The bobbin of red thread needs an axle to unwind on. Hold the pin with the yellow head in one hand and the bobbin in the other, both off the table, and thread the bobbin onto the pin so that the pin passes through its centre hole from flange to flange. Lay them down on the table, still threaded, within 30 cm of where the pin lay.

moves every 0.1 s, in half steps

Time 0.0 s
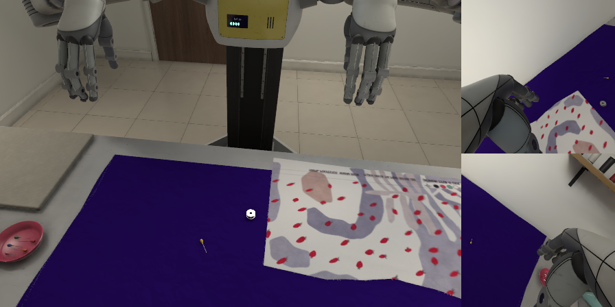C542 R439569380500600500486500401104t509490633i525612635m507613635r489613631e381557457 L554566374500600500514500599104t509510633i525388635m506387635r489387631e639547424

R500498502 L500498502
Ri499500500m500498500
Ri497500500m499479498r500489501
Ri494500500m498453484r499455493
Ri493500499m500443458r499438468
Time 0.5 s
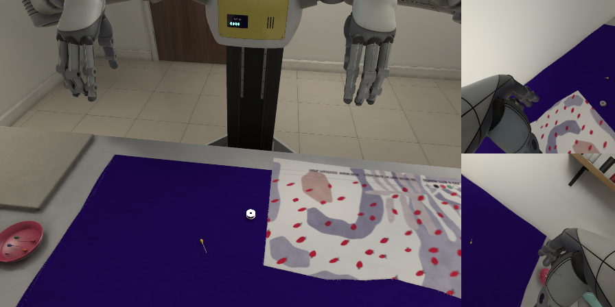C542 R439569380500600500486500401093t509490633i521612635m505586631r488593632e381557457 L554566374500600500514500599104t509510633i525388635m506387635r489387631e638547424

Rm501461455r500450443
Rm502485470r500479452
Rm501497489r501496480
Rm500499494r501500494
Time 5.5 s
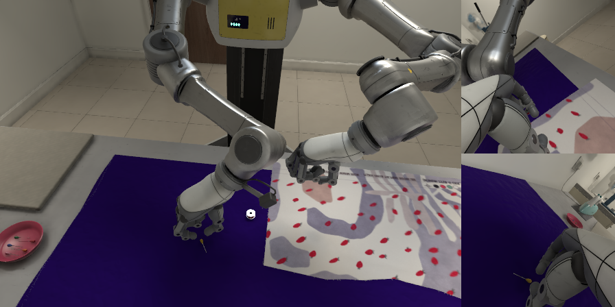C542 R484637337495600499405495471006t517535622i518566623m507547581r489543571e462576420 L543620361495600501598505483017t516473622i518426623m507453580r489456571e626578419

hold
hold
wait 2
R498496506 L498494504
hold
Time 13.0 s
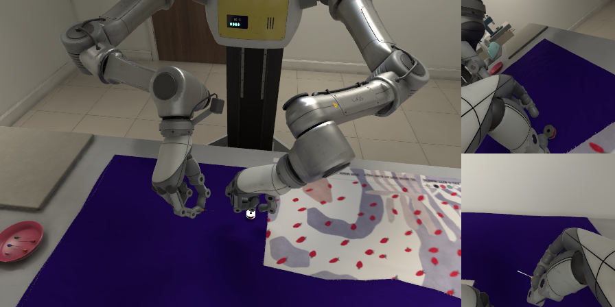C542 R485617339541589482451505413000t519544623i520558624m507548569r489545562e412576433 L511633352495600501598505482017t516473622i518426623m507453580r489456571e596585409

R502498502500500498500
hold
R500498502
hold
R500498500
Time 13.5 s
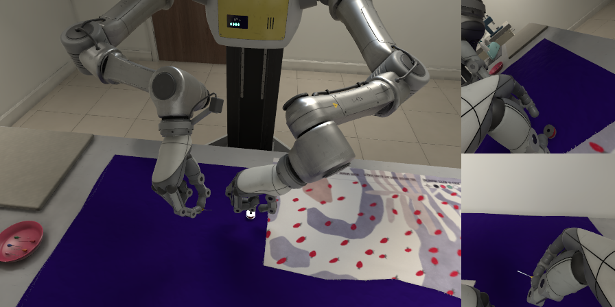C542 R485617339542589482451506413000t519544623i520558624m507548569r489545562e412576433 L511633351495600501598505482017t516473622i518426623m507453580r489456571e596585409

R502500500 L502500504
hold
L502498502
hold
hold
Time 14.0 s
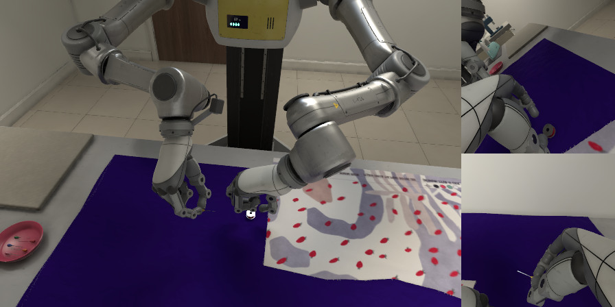C542 R485617338542589482451506413000t519544623i520558624m507548569r489545562e412576433 L512633352495600501598505483017t516473622i518426623m507453580r489456571e597585409

L498510504
L498522504
L498526504
L498522504
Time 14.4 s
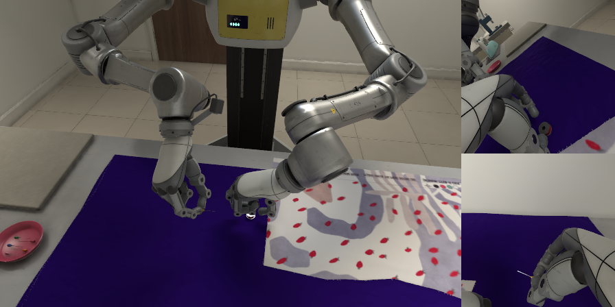C542 R485617338542589482451506413000t519544623i520558624m507548569r489545562e412576433 L511637352495600501598505482017t516473622i518426623m507453580r489456571e596587409

L498516504
L500510504
L500504502
hold
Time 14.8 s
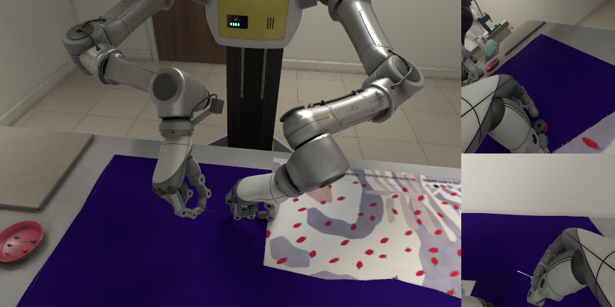C542 R485617338542589482451506413000t519544623i520558624m507548569r489545562e412576433 L511640352495600501598505483017t516473622i518426623m507453580r489456571e595588410

hold
hold
Lt501496500i500503501
Lt501494500i500504501
Li500505500
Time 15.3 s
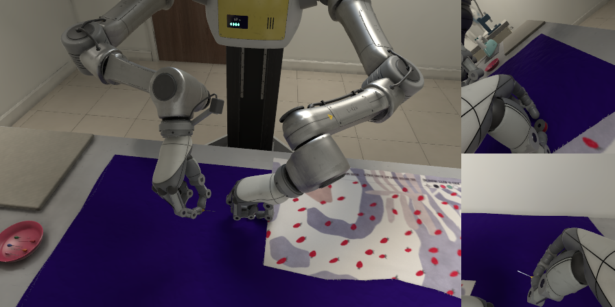C542 R485617338542589482451506413000t519544623i520558624m507548569r489545562e412576433 L511640352495600501598505483011t516469622i518429624m507453580r489456571e595588410

Lt501495500i501506500
Lt501495500i501506500
Lt501495500i501506500
Lt500498499i500502498
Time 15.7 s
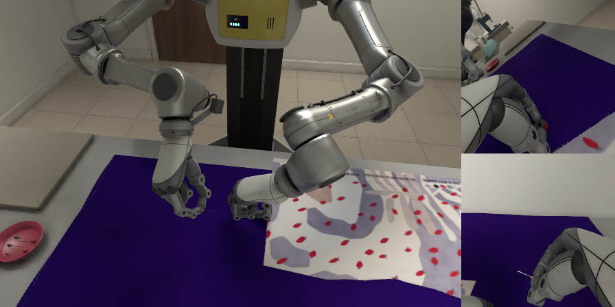C542 R485617338542589482451506413000t519544623i520558624m507548569r489545562e412576433 L511640352495600501598505483005t517465623i519434625m507453580r489456571e595588410

Lt500496498i500504497m500500498r500500498
Lt500496498m500500496r500500497
Lr500500497
Lt500496499i501504499m500500497r500500497
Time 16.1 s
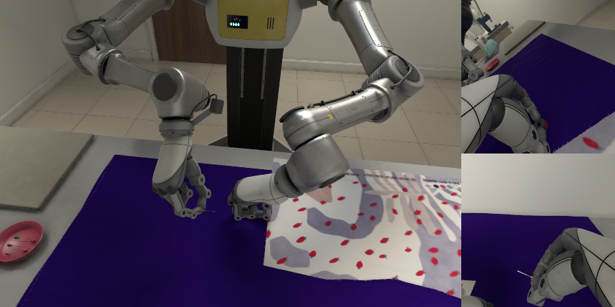C542 R485617338542589482451506413000t519544623i520558624m507548569r489545562e412576433 L511640352495600501598505483005t517465622i518434623m507453576r489456568e595588410

Lt500496499m500500497r500500497
hold
Lt500496499m500499497r500499498
hold
hold
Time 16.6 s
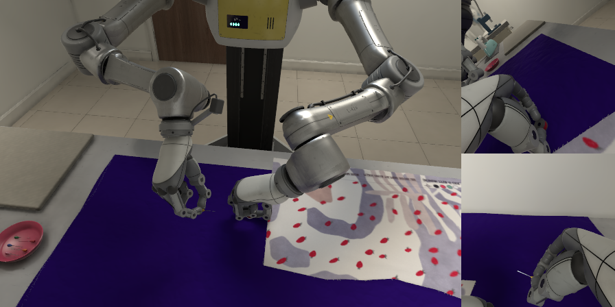C542 R485617338542589482451506413000t519544623i520558624m507548569r489545562e412576433 L511640352495600501598505483006t517465622i519434624m507452572r489455564e595588410

L500492502
L500484502
L500472500e496482492
L500464498500498500500e498478492
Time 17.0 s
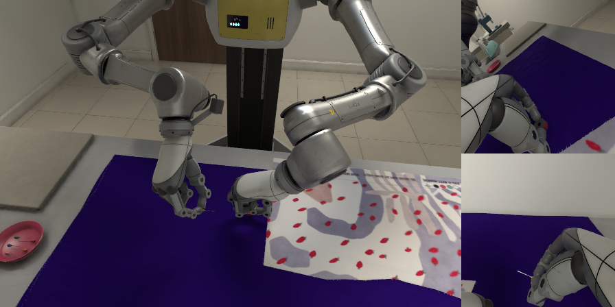C542 R485617338542589482451506413000t519544623i520558624m507548569r489545562e412576433 L511636352495600501598505483006t517465622i519434624m507452572r489455564e596587409

L500464496506494508500e498486494
L502470492514492516500
L504472488520488522500
L502470484522486526500
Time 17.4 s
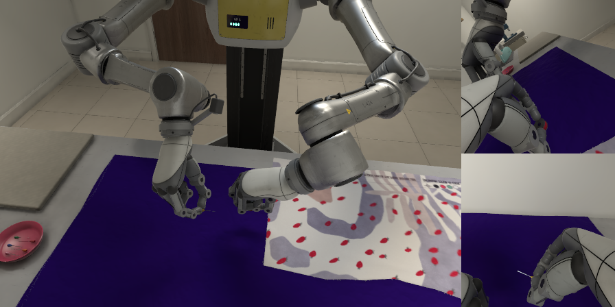C542 R485617338542589482451506413000t519544623i520558624m507548569r489545562e412576433 L511630350485598509598516489005t517465622i519434624m507452571r489455564e596585409

L502468482522484528500
L500468482522484528500
L498470480522484528500
L498472480522484528500
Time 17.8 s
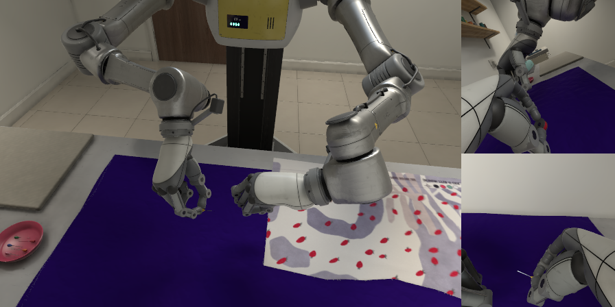C542 R485617338542589482451506413000t519544623i520558624m507548569r489545562e412576433 L510623345461589522592538506005t517465622i519434624m507452571r489455564e595587409

L498474478522484528500
L498476478524484528500
L496476478524484528500
L494478478522484528500t500498500i500502500r500499499
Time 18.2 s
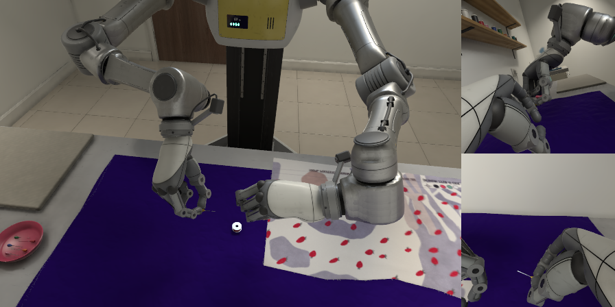C542 R485617338542589482451506413000t519544623i520558624m507548569r489545562e412576433 L508617340441575531581553524000t518461621i519437623m507452571r489455564e591588409

L492478480522484528500t500501501i500499501m500501509r500501507
L492484484518486522500t500498501i500502501
Lt500497501i500504501
L498496500t501496500
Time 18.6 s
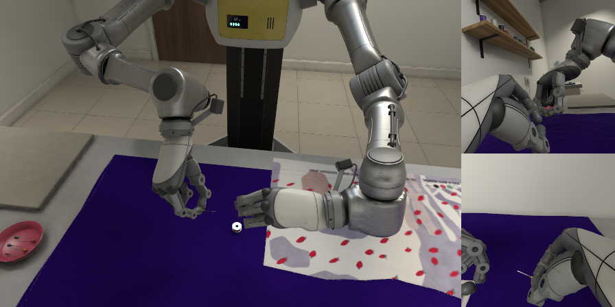C542 R485617338542589482451506413000t519544623i520558624m507548569r489545562e412576433 L507615337430564533572560536000t518459622i519439624m507453580r489456571e587590409

L500496504500500500500t501495500i501505500
Lt500499500i500502499
Lt500496499i500505498m500500498r500500498
R498498502 L500498506498500498500i500504498r500500497
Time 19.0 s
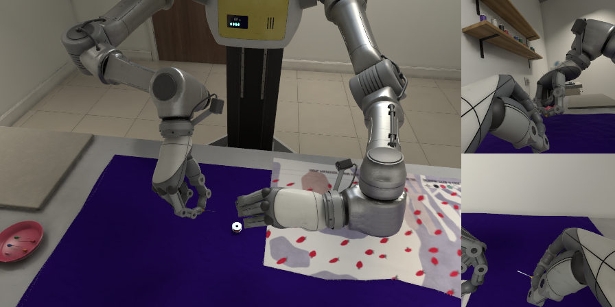C542 R485617338542589482451506413000t519544623i520558624m507548569r489545562e412576433 L507615337430563533572560536000t519456622i519443624m507453579r489456570e587590409

R492498504 L498502508494504494500t499503499i500497499r500500499
R486498506 L496508510490506488500t498512500i499488500m500500501r500500501
R478498508 L492510512486508480500t497516500i498484500m500500502r500500502
R474498508 L492514514482510476500i498487501
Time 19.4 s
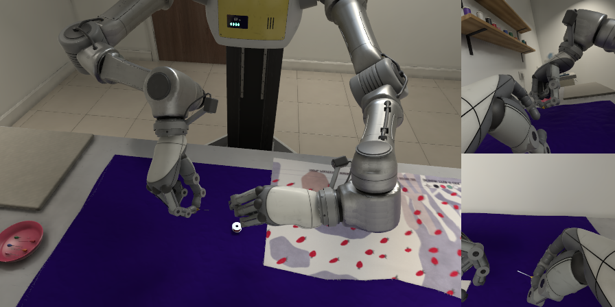C542 R483617339542589482451506413000t519544623i520558624m507548569r489545562e410576434 L506617338437571532578556529008t517467622i518432623m507453579r489456570e587589409

R474496508 L492516516478512474500i499494500r500500501
R476496506 L490518516478514472500
R480496506 L490520514478514470500
R488498504 L490520516478514470500
